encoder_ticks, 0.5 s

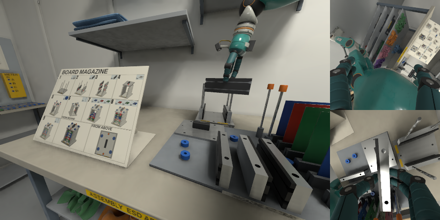R joints 73 127 -70 103 122 -77 80, 308 -552 222, 14 12 -98, 8 -99 -10, 18, tips 0 -20 144, 12 15 146, -12 15 146. L joints -53 30 53 132 -60 87 -59, 94 362 85, 40 -71 -58, 61 -27 75, 126, tips 0 75 145, 12 -74 147, -12 -74 147. Torso joints 477. Base. Head -46 16. Camera 173 -67 227, 67 -69 -28, -72 -70 0
2874,3490,1257,3215,3435,1174,2957,18,0,-20,144,12,15,146,-12,15,146,1446,2390,2645,3545,1362,3037,1375,126,0,75,145,12,-74,147,-12,-74,147,477,0,0,2048,1526,2231

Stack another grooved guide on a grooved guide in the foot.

2809,3462,1334,3046,3383,1130,3322,3,0,11,127,12,-11,133,-12,-12,133,1446,2391,2645,3544,1362,3037,1374,126,0,75,145,12,-74,147,-12,-74,147,477,0,0,2048,1526,2231
